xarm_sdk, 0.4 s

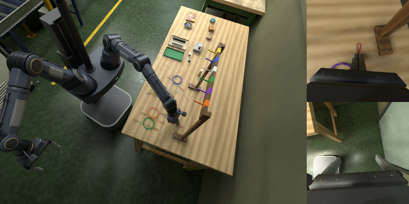R 305 -599 224, 34 4 -94, 10 -99 0, 110. L 769 6 15, 50 -1 -87, -2 -100 0, 1. Camera 729 -442 1080, -17 42 -89, 85 53 9
right.set_servo_cartesian([304.8, -598.6, 224.1, -180.0, -20.0, 5.8])
right.set_gripper_position(850)
left.set_servo_cartesian([769.1, 6.2, 15.4, 179.7, -29.9, -1.2])
left.set_gripper_position(11)

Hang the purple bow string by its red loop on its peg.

right.set_servo_cartesian([305.2, -598.6, 224.1, -180.0, -20.0, 5.8])
left.set_servo_cartesian([752.2, 3.9, 80.2, 180.8, -38.2, -0.4])
left.set_gripper_position(3)
